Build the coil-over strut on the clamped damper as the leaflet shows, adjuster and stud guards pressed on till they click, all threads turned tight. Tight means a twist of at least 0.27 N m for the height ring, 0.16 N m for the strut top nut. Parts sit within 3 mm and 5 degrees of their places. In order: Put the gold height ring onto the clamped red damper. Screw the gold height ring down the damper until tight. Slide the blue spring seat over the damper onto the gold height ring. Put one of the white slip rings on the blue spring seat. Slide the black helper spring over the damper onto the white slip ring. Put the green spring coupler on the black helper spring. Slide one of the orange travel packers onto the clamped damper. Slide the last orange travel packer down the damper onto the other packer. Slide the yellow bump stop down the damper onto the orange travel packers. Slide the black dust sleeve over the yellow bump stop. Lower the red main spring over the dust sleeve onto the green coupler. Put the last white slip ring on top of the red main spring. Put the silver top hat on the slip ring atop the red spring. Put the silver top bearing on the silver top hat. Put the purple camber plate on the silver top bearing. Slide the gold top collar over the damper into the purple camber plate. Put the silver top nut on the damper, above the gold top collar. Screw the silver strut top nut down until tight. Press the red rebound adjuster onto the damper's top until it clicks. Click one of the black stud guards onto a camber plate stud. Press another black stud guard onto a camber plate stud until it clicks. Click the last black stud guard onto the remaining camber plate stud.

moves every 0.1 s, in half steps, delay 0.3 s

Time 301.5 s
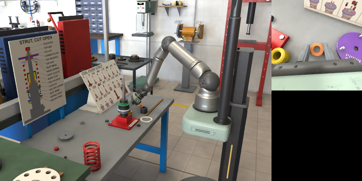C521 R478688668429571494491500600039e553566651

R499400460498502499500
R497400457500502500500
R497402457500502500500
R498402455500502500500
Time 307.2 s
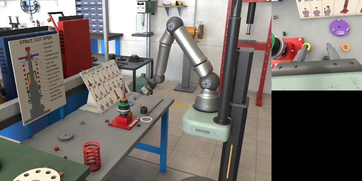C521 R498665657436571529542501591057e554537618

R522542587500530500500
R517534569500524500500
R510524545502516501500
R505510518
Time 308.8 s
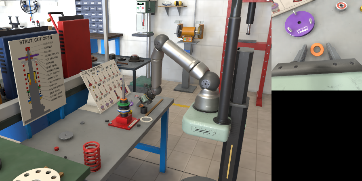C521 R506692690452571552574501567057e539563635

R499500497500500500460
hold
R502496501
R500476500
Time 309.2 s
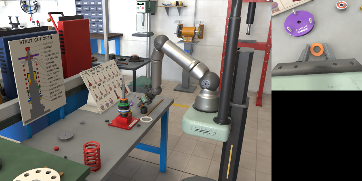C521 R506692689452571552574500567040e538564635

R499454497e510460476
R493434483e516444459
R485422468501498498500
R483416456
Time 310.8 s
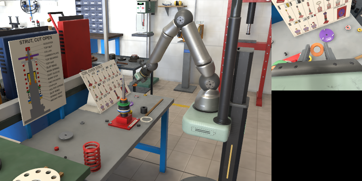C521 R493637658448571548568500573040e565524593

R487454468500496500500
R484454465
R485454468502498501500
R483450463502496501500
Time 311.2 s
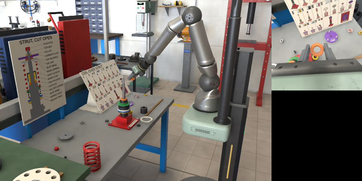C521 R489625649447571546566500575040e572521581

R478444451500494500500
R472442438500492500500
R469454427500490500500e521506448
R468472424500490500500e512508456
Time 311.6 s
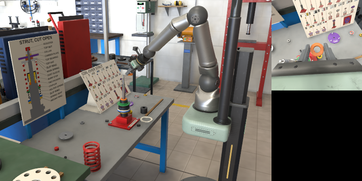C521 R486614641445571545564500577040e577521569

R473492436e501512458
R478504451e495514465
R488506473e495508482
R496502492
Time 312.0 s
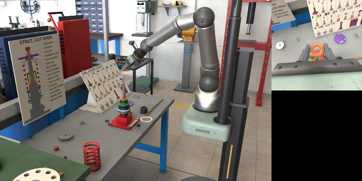C521 R479604624442571541558500582040e581523554

hold
hold
R500526500
R499556502
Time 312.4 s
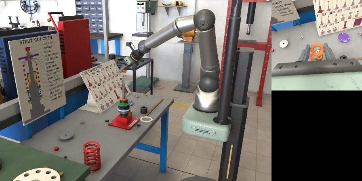C521 R477604619442571541558500582040e580524552

R499568502
R500570500
R500554500
R500540500
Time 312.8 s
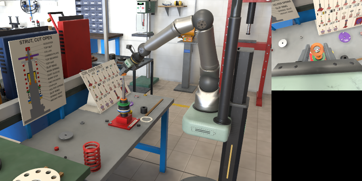C521 R476610619442571541558500582040e577524554

R501532498
R500536500
R502554501
R500572500
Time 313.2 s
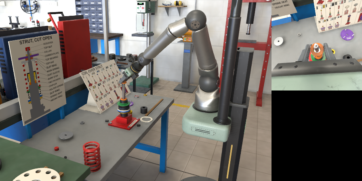C521 R476623619442571541558500582040e571525558

R500578500
R500574500
R500558500
R501538498
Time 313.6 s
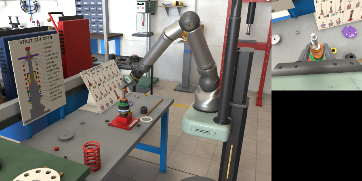C521 R476637619442571541558500581040e560528565

R501518498
hold
hold
hold
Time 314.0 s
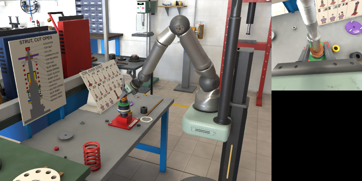C521 R476648619442571541558500581040e553532567

hold
R500502500500500500513
hold
hold
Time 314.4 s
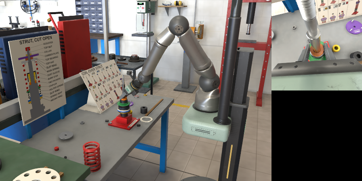C521 R476648619442571541558500582040e553532567

hold
R513496494
R535492476
R558486464500496500500
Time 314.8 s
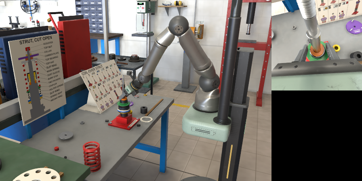C521 R476649619442571541558500582053e552532567

R573476471500488500500
R562474504500482500500
R527484553500480500500e524480563
R495506585501480498500e478504560
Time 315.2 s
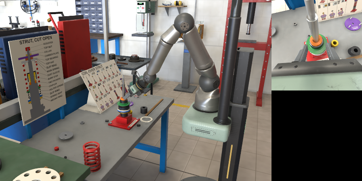C521 R488645613440571538554500584053e563526568

R488532589501480498500e445522566
R488552580500478500500
R487568572500474500500
R486578563500470500504
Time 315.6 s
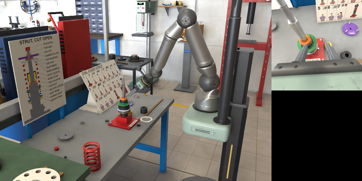C521 R490646628436571529541500591053e561526582

R484588548500468500500
R483588532500472500500e424580566
R482576515500484500500e437572538
R488558504500494500500e455554517
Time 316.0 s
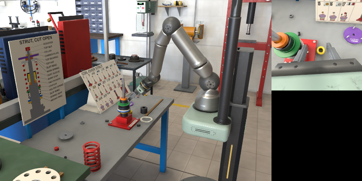C521 R487661641431571517523500597057e547535596

R494530500
hold
hold
hold
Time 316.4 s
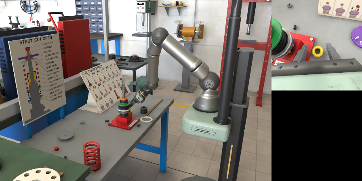C521 R484676644430571509512500599057e533550606

R500526500
R500550500
R499550502
R500534500
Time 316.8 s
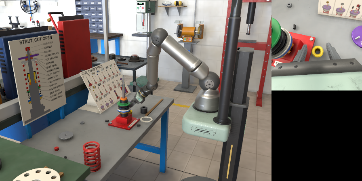C521 R484678644430571509512500599057e531553606

R502522501
R500510500
R500502500
hold
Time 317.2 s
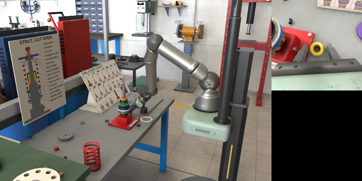C521 R484687644430571509512500599057e527559608

R500500500500500500460
R500500500500500500460
R500500500500500500460
hold
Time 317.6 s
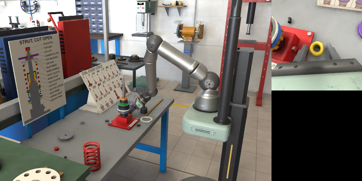C521 R484687644430571509512500599055e526561608

R500496500
R500476500
R500450500
R501426498500498500500e544436483
R499410496500494500500e559426479
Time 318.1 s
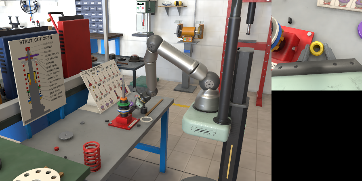C521 R484685644430571509512500599041e527559608

R497400491500492500500e573420482
R497398489500490500500e581422484
R494396485500488500500e585428484
R494398485498488499500e586438482
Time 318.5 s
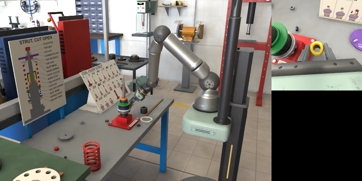C521 R484666643430571507509500600041e540543604

R494398485498488499500
R495398484500488500500
R495398484500488500500
R495398484500488500500
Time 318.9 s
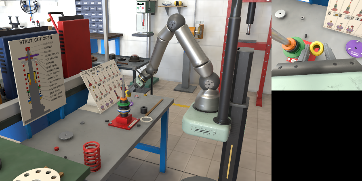C521 R483643640429571500500500600041e559528600

R493398483500488500500
R494398481500488500500
R493400477500486500500
R491406470500486500500
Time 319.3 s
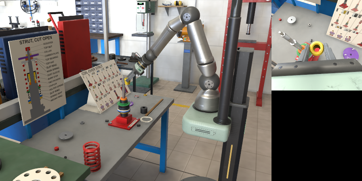C521 R482620636430571494491500600041e576520595

R486424451498484499500
R481446435498482499500
R479476436500488500500
R483500448
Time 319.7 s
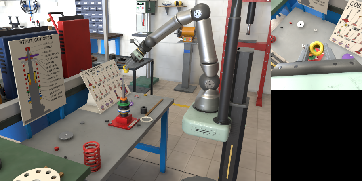C521 R480599628431571486480500598041e587518591

R491504470
hold
hold
hold
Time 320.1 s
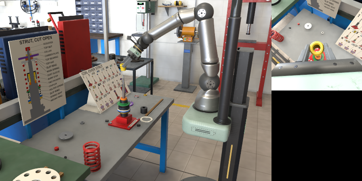C521 R476597618432571482475500597041e589517589

R500524500
R500550500
R497566501
R500572500
R500564500
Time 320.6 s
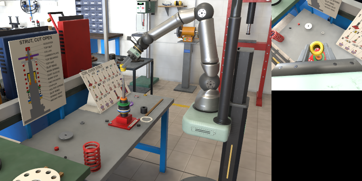C521 R476599617432571482475500597041e588517589

R500548500
R502534501
R502528501
R500530500
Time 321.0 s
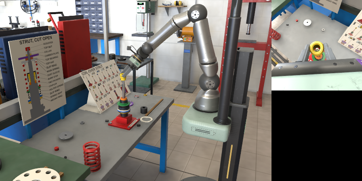C521 R476613617432571482475500597041e580519591

R500538500
R500556500
R500568500
R500570500
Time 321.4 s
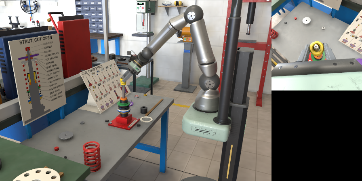C521 R476622617432571482475500597041e574521593

R500562500
R500546500
R500530500
R500514500
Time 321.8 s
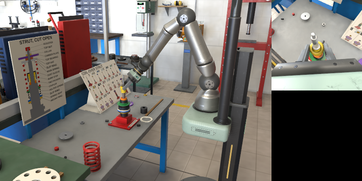C521 R476636617432571482475500597041e563526596

hold
R500502500
hold
R500502500500500500513
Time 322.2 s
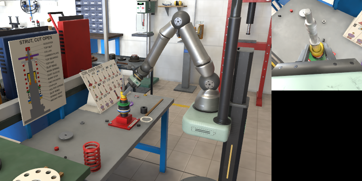C521 R476642617432571482475500597041e560527597

hold
hold
hold
R506498502
R529496507
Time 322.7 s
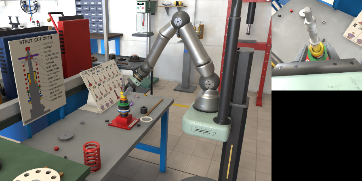C521 R476642617432571482475500597054e560527597

R556494516e528486497
R575498527500504500500e532484500
R581508535500510500500
R574530552500516500500
R560552562500520500500
